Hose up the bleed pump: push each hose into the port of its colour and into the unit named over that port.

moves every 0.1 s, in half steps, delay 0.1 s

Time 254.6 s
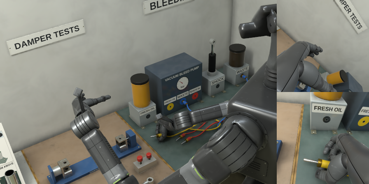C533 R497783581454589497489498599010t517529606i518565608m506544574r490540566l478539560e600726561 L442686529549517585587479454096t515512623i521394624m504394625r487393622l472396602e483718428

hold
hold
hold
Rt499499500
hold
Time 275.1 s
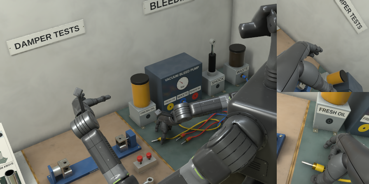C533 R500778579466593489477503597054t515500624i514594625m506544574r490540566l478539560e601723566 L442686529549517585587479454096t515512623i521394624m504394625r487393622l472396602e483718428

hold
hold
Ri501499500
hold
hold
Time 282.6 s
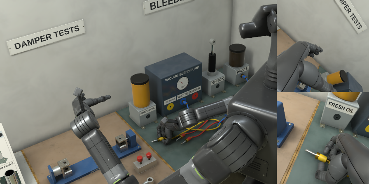C533 R501783575466593489463497593011t517528606i517566608m506543574r490540566l478539560e605723566 L442686529549517585587479454096t515512623i521394624m504394625r487393622l472396602e483718428

hold
hold
Rt500499501
hold
hold
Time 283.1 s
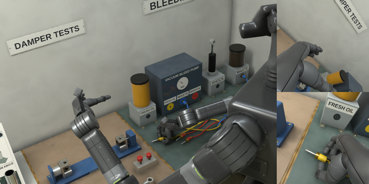C533 R501783575466593489463497593011t518528607i517566608m506543574r490540566l478539560e605723566 L442686529549517585587479454096t515512623i521394624m504394625r487393622l472396602e483718428

hold
Rt500499500
hold
hold
hold
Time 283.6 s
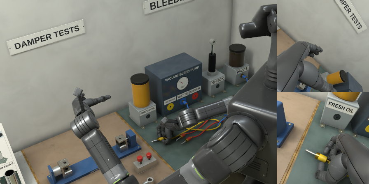C533 R501783575466593489463497593012t518528606i517566608m506543574r490540566l478539560e605723566 L442686529549517585587479454096t515512623i521394624m504394625r487393622l472396602e483718428

hold
hold
hold
Rt499500501
hold
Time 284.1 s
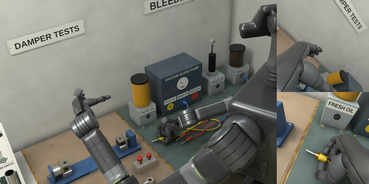C533 R501783575466593489463497593012t518528606i517566608m506543574r490540566l478539560e605723566 L442686529549517585587479454096t515512623i521394624m504394625r487393622l472396602e483718428

hold
hold
Rt500501500i500498500
R502500500t500504500i500495500
hold
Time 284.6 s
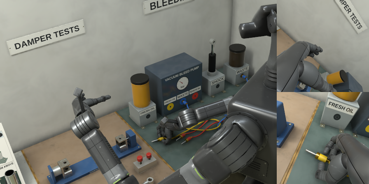C533 R501783574466593489463497593009t517529606i518564608m506543574r490540566l478539560e605723566 L442686529549517585587479454096t515512623i521394624m504394625r487393622l472396602e483718428

Rt500504500i501495500
Ri501495500
Rt500501500i500497500
Rt500505497i501494496m500500499r500500499l500500499
Rt501513493i502487491m500500497r500500497l501500497
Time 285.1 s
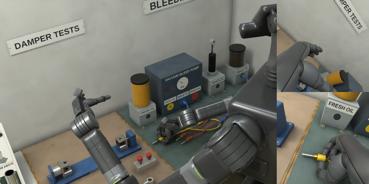C533 R501783575466593489463497593005t518532607i518560609m506543574r490540566l478539560e605723566 L442686529549517585587479454096t515512623i521394624m504394625r487393622l472396602e483718428

Rt502518490i504483488
Rt502513494i503487493m500500497r500500497l501501497
Rt501510497i502490496m500500497r500500497l501501497
Rt501508497i502491496m500500497r500500497
Rm500500497r500500497l500500498
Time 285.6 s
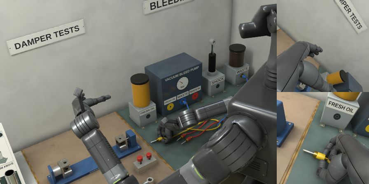C533 R501783575466593489463497593002t517534605i519559608m506543569r490540561l479540555e605723566 L442686529549517585587479454096t515512623i521394624m504394625r487393622l472396602e483718428

Rm500500497r500500497l500500498
hold
Rm500500497r500501497l500501498
hold
hold
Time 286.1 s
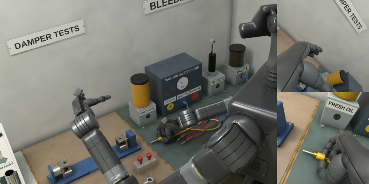C533 R501783575466593489463497593002t518534605i519559608m507544565r490541558l479541552e605723566 L442686529549517585587479454096t515512623i521394624m504394625r487393622l472396602e483718428

Rm500501498r499501499l500501499
hold
hold
Rr500502499
hold
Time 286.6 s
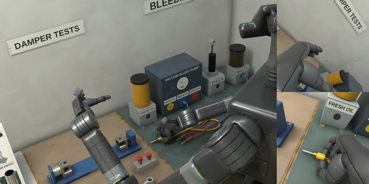C533 R501783575466593489463497593003t518534605i519559608m507545563r490542556l478542551e605723566 L442686529549517585587479454096t515512623i521394624m504394625r487393622l472396602e483718428

hold
hold
hold
hold
hold
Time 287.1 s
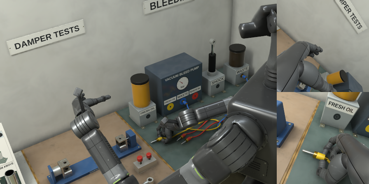C533 R501783575466593489463497593003t518534605i519559608m507545563r490543556l478542551e605723566 L442686529549517585587479454096t515512623i521394624m504394625r487393622l472396602e483718428

hold
hold
hold
hold
hold
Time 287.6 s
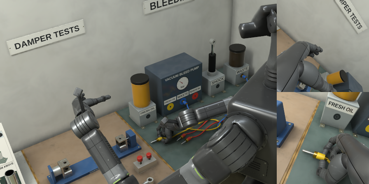C533 R501783575466593489463497593003t518534605i519559608m507545563r490543556l478542551e605723566 L442686529549517585587479454096t515512623i521394624m504394625r487393622l472396602e483718428

hold
Rt502508496i501490494
hold
hold
hold
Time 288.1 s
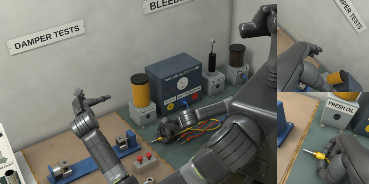C533 R501783575466593489463497593003t518534605i518559608m507545563r490543556l478542551e605723566 L442686529549517585587479454096t515512623i521394624m504394625r487393622l472396602e483718428

hold
hold
hold
hold
hold
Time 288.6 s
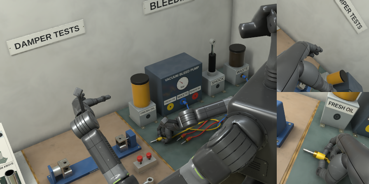C533 R501783575466593489463497593003t518534605i518558607m507545563r490543556l478542551e605723566 L442686529549517585587479454096t515512623i521394624m504394625r487393622l472396602e483718428

hold
hold
hold
hold
hold
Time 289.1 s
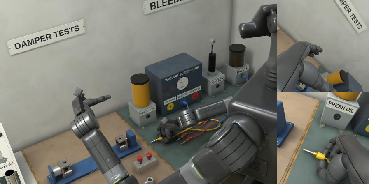C533 R501783575466593489463497593003t518534605i518558607m507545563r490543556l478542551e605723566 L442686529549517585587479454096t515512623i521394624m504394625r487393622l472396602e483718428

hold
hold
hold
hold
hold
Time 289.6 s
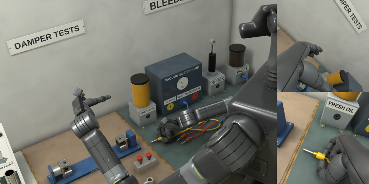C533 R501783575466593489463497593003t518534605i518558607m507545563r490543556l478542551e605723566 L442686529549517585587479454096t515512623i521394624m504394625r487393622l472396602e483718428

hold
hold
hold
hold
hold
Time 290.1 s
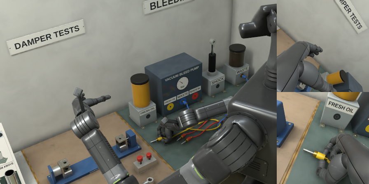C533 R501783575466593489463497593003t518534605i518558607m507545563r490543556l478542551e605723566 L442686529549517585587479454096t515512623i521394624m504394625r487393622l472396602e483718428

hold
hold
hold
hold
hold
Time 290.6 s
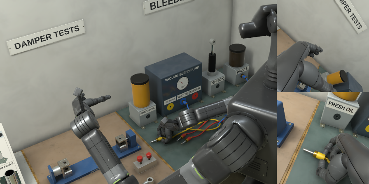C533 R501783575466593489463497593003t518534605i518558607m507545563r490543556l478542551e605723566 L442686529549517585587479454096t515512623i521394624m504394625r487393622l472396602e483718428

hold
hold
hold
hold
hold
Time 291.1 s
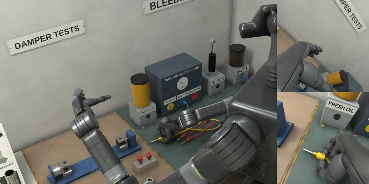C533 R501783575466593489463497593003t518534605i518558607m507545563r490543556l478542551e605723566 L442686529549517585587479454096t515512623i521394624m504394625r487393622l472396602e483718428

hold
hold
hold
Rt501508497
hold
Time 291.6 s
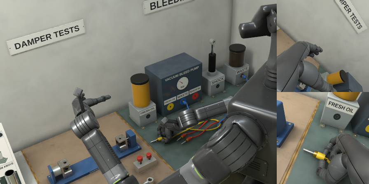C533 R501783575466593489463497593003t518534605i518558607m507545563r490543556l478542551e605723566 L442686529549517585587479454096t515512623i521394624m504394625r487393622l472396602e483718428

hold
hold
hold
hold
hold
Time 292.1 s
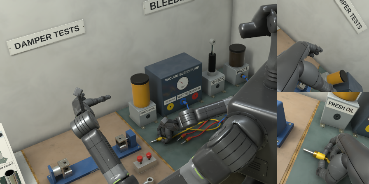C533 R501783575466593489463497593003t518534606i518558607m507545563r490543556l478542551e605723566 L442686529549517585587479454096t515512623i521394624m504394625r487393622l472396602e483718428

hold
hold
hold
hold
hold
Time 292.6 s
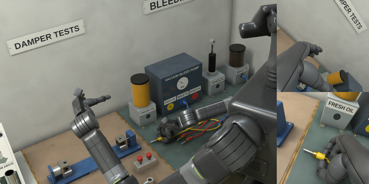C533 R501783575466593489463497593003t518534606i518558607m507545563r490543556l478542551e605723566 L442686529549517585587479454096t515512623i521394624m504394625r487393622l472396602e483718428

hold
hold
hold
hold
hold
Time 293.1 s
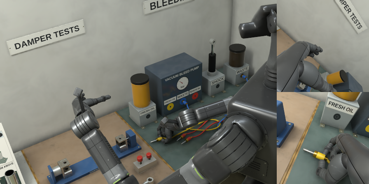C533 R501783575466593489463497593003t518534606i518558607m507545563r490543556l478542551e605723566 L442686529549517585587479454096t515512623i521394624m504394625r487393622l472396602e483718428

hold
hold
hold
hold
hold
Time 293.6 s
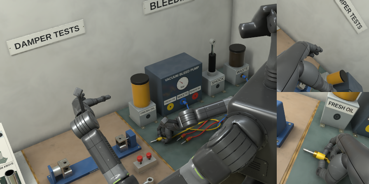C533 R501783575466593489463497593003t518534606i518558607m507545563r490543556l478542551e605723566 L442686529549517585587479454096t515512623i521394624m504394625r487393622l472396602e483718428

hold
hold
Rt501506497i502491495
Rt500502499i500496498
Rt500499500i500501500
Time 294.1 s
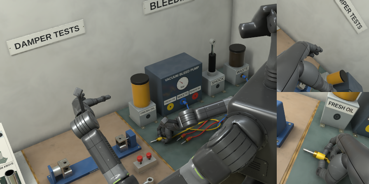C533 R501783575466593489463497593003t518534606i518559608m507545563r490543556l478542551e605723566 L442686529549517585587479454096t515512623i521394624m504394625r487393622l472396602e483718428

hold
Rt500498500i500501500
Rt500497500i500501499
hold
hold
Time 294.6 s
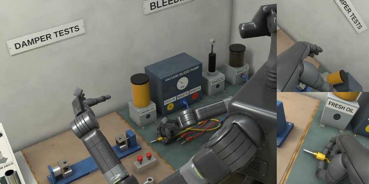C533 R501783575466593489463497593008t518530606i518561607m507545563r490543556l478542551e605723566 L442686529549517585587479454096t515512623i521394624m504394625r487393622l472396602e483718428

hold
R500498498
R498498498
R495498495
R493498495
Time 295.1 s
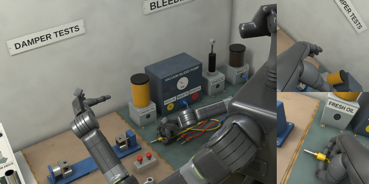C533 R501783574466593489463497593008t518530606i518561607m507545563r490543556l478542551e604723566 L442686529549517585587479454096t515512623i521394624m504394625r487393622l472396602e483718428

hold
hold
hold
hold
hold
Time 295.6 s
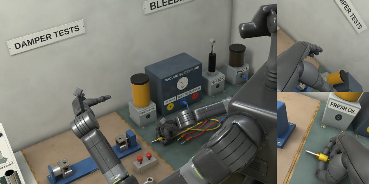C533 R500783574466593489463497593008t518530606i518561607m507545563r490543556l478542551e603723566 L442686529549517585587479454096t515512623i521394624m504394625r487393622l472396602e483718428

hold
hold
hold
hold
hold
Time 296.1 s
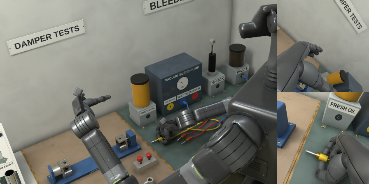C533 R500783574466593489463497593008t518530606i518561607m507545563r490543556l478542551e603723566 L442686529549517585587479454096t515512623i521394624m504394625r487393622l472396602e483718428

hold
hold
hold
hold
hold
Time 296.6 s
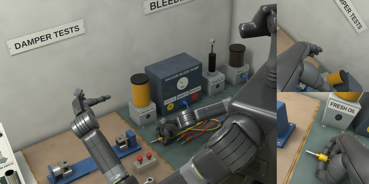C533 R500783574466593489463497593008t518530606i518561607m507545563r490543556l478542551e603723566 L442686529549517585587479454096t515512623i521394624m504394625r487393622l472396602e483718428

Rt500501500
hold
hold
hold
Rt500499500
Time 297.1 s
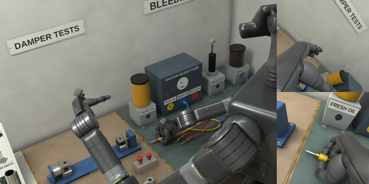C533 R500783574466593489463497593007t518531606i518561607m507545563r490543556l478542551e603723566 L442686529549517585587479454096t515512623i521394624m504394625r487393622l472396602e483718428

hold
hold
hold
hold
hold
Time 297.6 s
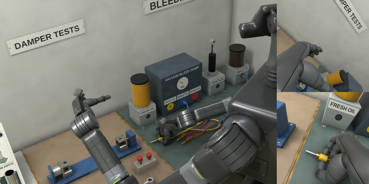C533 R500783574466593489463497593008t518530606i518561607m507545563r490543556l478542551e603723566 L442686529549517585587479454096t515512623i521394624m504394625r487393622l472396602e483718428

hold
hold
hold
hold
hold
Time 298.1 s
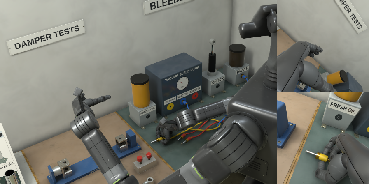C533 R500783574466593489463497593008t518530606i518561607m507545563r490543556l478542551e603723566 L442686529549517585587479454096t515512623i521394624m504394625r487393622l472396602e483718428

hold
hold
hold
hold
hold
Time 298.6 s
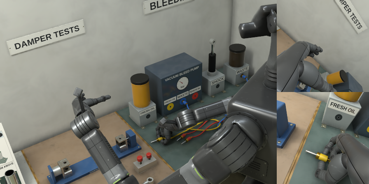C533 R500783574466593489463497593008t518530606i518561607m507545563r490543556l478542551e603723566 L442686529549517585587479454096t515512623i521394624m504394625r487393622l472396602e483718428

hold
hold
hold
hold
hold
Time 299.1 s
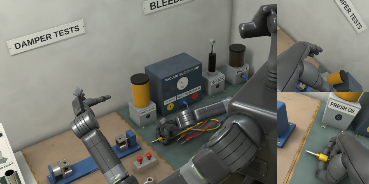C533 R500783574466593489463497593008t518530606i518561607m507545563r490543556l478542551e603723566 L442686529549517585587479454096t515512623i521394624m504394625r487393622l472396602e483718428

hold
hold
hold
hold
hold
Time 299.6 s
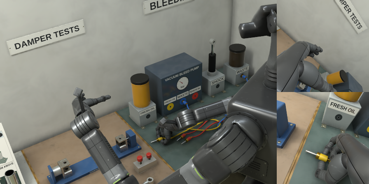C533 R500783574466593489463497593008t518530606i518561607m507545563r490543556l478542551e603723566 L442686529549517585587479454096t515512623i521394624m504394625r487393622l472396602e483718428

hold
hold
hold
hold
hold
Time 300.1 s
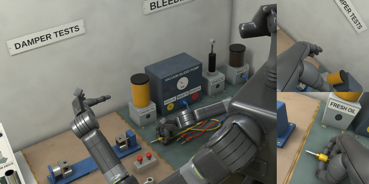C533 R500783574466593489463497593008t518530606i518561607m507545563r490543556l478542551e603723566 L442686529549517585587479454096t515512623i521394624m504394625r487393622l472396602e483718428

Rt499500501i500500501m500499503r500499502l500499502
Rt499504501i500496501m500499512r500497510l501497509
Rr500497510
Rt500505500i501495500
Rt500504498i501495497m500501501r500500502l500500501
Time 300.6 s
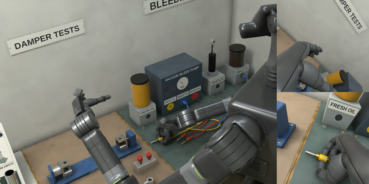C533 R500783574466593489463497593004t518532607i518559609m507543574r490540566l479539560e603723566 L442686528549517585587479454096t515512623i521394624m504394625r487393622l472396602e483718428

Rt501513493i502488492m500500498r500501498l500501498
Rt502521487i504481486m500500497r500500497l501500497
Rt502516491i503486492m500500497r500500497l501500497
R500496498t501514492i502490495m500500497r500500497l501500497
Rt501512494i502491495m500500497r500500497
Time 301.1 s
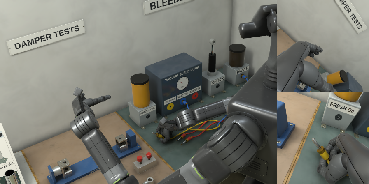C533 R500783574466593489463497593000t519540604i520551605m507544569r490540562l479539556e603723566 L442686529549517585587479454096t515512623i521394624m504394625r487393622l472396602e483718428

Rt501514492i502488493m500500497r500500497l500500498
Rt502518489i503485490m500500497r500500497l500500498
Rt502518488i503484489m500500497l500501498
R502498500t502519487i503483488m500500497r500501498l500501498
Ri504483488m500501498r500501498l500501498
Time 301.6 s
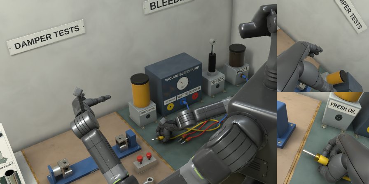C533 R500783574466593489463497593000t518541605i520550606m507544564r490540558l479540553e603723566 L442686529549517585587479454096t515512623i521394624m504394625r487393622l472396602e483718428

Ri504482487
Ri504483487r499501499l500501499
Rt502515489i504486490m500501498r499501498l500501498
R502498498t501511492i502490493m500501497r500501498
Rt501506495i502495496r500501498l500501498
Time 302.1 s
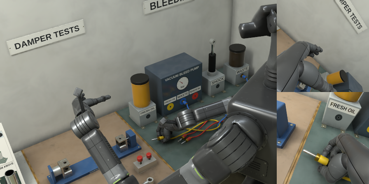C533 R500783574466593489463497593000t518541605i520550606m507546561r490542555l478541550e603723566 L442686529549517585587479454096t515512623i521394624m504394625r487393622l472396602e483718428

Rt500501498i501499499m500501498r500501498l500501498
Rt499499500i499502501m500500501r499502499l500501500
Rt499499500m500498504r500500502l501499503
Rm500498506r500499504l501498504
Rm500498505r500499504l501498504
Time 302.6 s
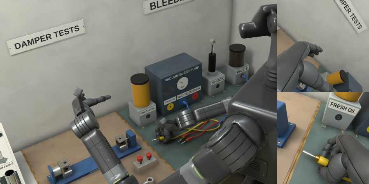C533 R500783574466593489463497593000t517539605i520552607m507545562r490543556l478542551e603723566 L442686529549517585587479454096t515512623i521394624m504394625r487393622l472396602e483718428

Rt501509494i501492494m500499504r500499503
Rt503517488i503485488m500500501
Rt503517488i504485488m500501498r500501498l500501498
Rt502513492i503490493m500500497r500501497
Rt501508495i502494496m500500497
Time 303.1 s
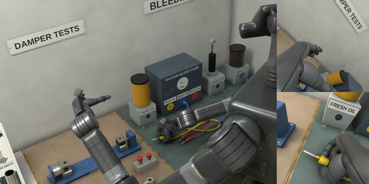C533 R500783574466593489463497593000t517540604i520550605m507544565r490542558l478541552e603723566 L442686529549517585587479454096t515512623i521394624m504394625r487393622l472396602e483718428

Rt501503498i502498499m500500497r500501498l500501498
Rt500498500i500502501r500501498
Rm500501500r500501499l500501500
Rm500500503r500499502l501499502
Rt501505498i501496498m500500504r500499504l501499503
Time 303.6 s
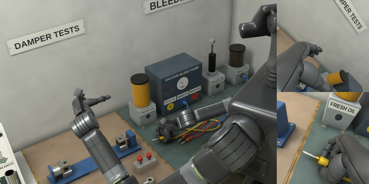C533 R500783574466593489463497593000t517538604i520552606m507545563r490543556l478542551e603723566 L442686529549517585587479454096t515512623i521394624m504394625r487393622l472396602e483718428

Rt502514492i503488492l501499503
Rt503520486i504483486m500500501r500500501l500500501
Rt503516489i503485489m500500497r499501497l500501498
Rt502511493i503490493r499501497
Rt502506496i502494496
